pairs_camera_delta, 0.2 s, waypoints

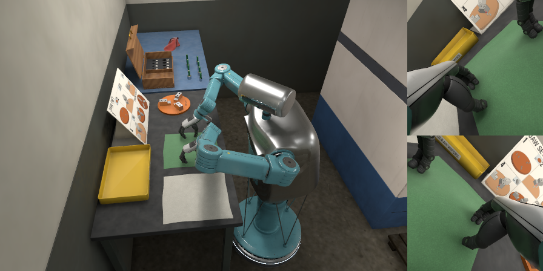R -80 1 1597, 1 74 67, -100 7 -6, 43, tips 15 16 125, 21 72 125, 4 75 126. L -65 123 1462, 1 74 67, 100 -6 6, 41, tips 15 -20 125, 21 -78 126, 4 -73 126. Base. Camera 1089, -1 -74 -67

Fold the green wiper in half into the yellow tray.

R: position x=+0 y=+1 z=+2 rotation rx=+0.0 ry=+0.1 rz=+0.0 grip=-2 thumb thumb_x=+1 thumb_y=+4 thumb_z=-1 index index_x=+0 index_y=-8 index_z=+0 middle middle_x=+0 middle_y=+1 middle_z=-1 | L: position x=+2 y=+1 z=+2 rotation rx=-0.1 ry=+0.5 rz=-0.4 grip=-14 thumb thumb_x=+0 thumb_y=-11 thumb_z=+0 index index_x=+0 index_y=-1 index_z=-1 middle middle_x=+0 middle_y=+9 middle_z=+0 | base forward=+0 left=+0 turn_left=+0.0
